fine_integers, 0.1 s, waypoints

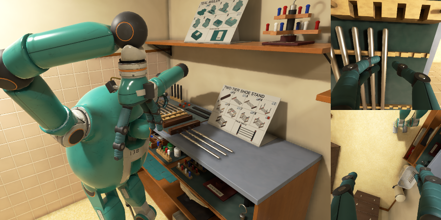R 401 -308 1252, 0 0 -100, -1 100 0, 126, tips 0 -75 146, 12 74 147, -12 74 147. L -152 689 916, 1 -1 -100, -48 -88 0, 26, tips 0 22 145, 12 -21 147, -12 -21 147. Base. Camera 679 -652 1485, -48 80 -36, 87 50 -4
40062,-30836,125225,-159,31378,-51,12610,0,-7489,14558,1151,7363,14674,-1152,7364,14674,-15231,68851,91604,30419,-7694,152,2597,0,2199,14533,1151,-2109,14682,-1152,-2108,14654,0,0,0

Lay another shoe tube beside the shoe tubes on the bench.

40003,-30867,125264,-3,31406,-16,12610,0,-7487,14559,1151,7361,14675,-1152,7361,14675,-19553,71295,90901,30518,-7521,154,2559,0,2210,14530,1151,-2120,14676,-1151,-2120,14648,33,-13,5
